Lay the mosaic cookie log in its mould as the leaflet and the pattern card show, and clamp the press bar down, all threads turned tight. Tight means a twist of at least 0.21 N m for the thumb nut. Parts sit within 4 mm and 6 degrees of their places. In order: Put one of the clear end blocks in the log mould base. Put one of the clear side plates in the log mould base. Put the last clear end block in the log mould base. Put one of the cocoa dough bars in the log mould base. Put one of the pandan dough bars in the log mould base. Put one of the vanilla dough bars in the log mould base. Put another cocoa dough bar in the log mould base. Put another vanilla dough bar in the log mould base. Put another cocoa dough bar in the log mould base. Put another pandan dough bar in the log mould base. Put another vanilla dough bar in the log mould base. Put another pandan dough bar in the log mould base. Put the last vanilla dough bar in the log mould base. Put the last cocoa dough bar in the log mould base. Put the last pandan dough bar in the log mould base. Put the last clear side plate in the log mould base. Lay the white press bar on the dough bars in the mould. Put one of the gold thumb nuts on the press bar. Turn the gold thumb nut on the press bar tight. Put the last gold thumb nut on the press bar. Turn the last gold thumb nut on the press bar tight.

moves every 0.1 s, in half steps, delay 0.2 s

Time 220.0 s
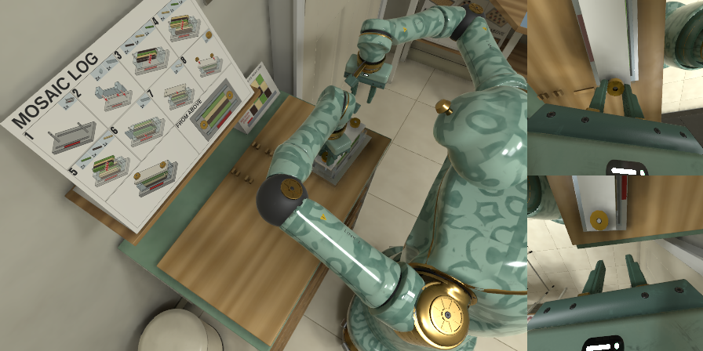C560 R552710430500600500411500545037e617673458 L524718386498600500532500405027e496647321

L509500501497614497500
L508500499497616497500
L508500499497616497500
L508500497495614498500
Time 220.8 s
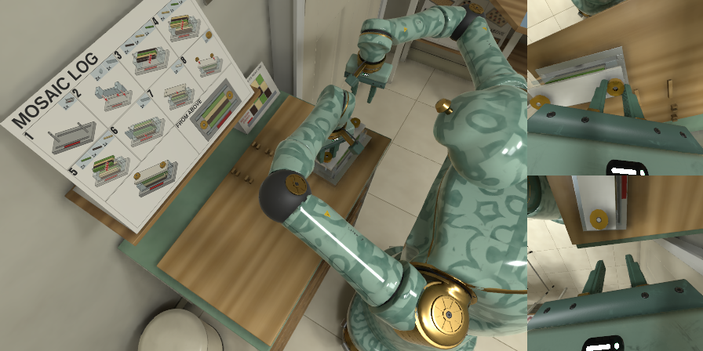C560 R552710430500600500411500545037e617673458 L525718386499600500407499463027e497645321

hold
L507500495497500499512
hold
hold
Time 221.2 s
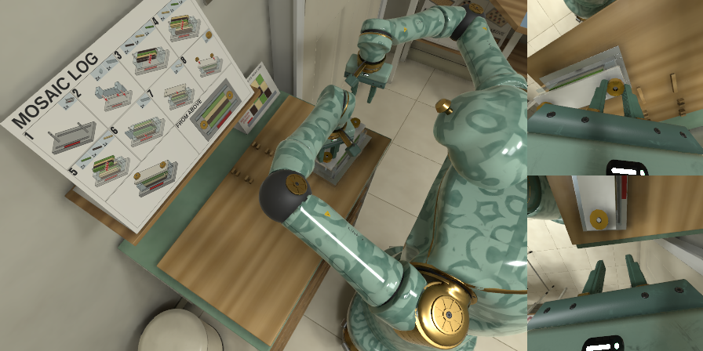C560 R552710430500600500411500545037e617673458 L525718386499600500405499468028e497645321

L500498500
L500498500500474500500
L500498500501430502500
L500500500501396502500
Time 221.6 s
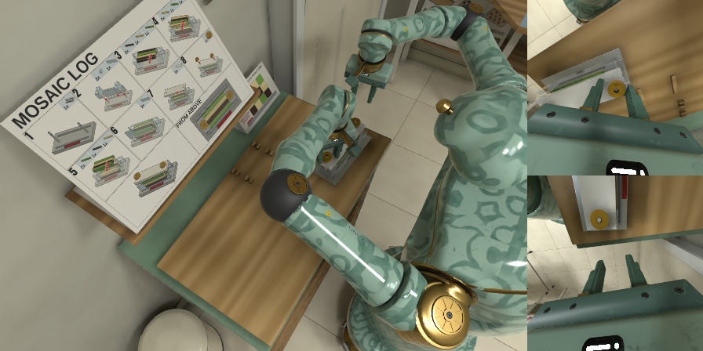C560 R552710430500600500411500545037e617673458 L525718386499600499406499466039e498645322

L502500499501386502500
L502498499503386501500e492512496
L502498499503386501500
L499500498501386502500
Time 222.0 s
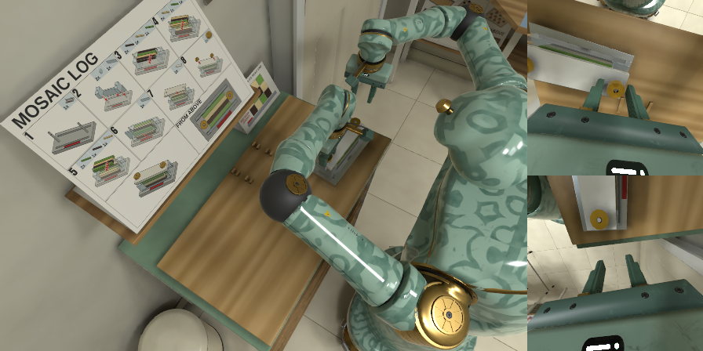C560 R552710430500600500411500545037e617673458 L526718386499600499453498412039e497646322

L499500498501386502500
L502498499501384502500
L502498499503384501500
L500500500503386501500
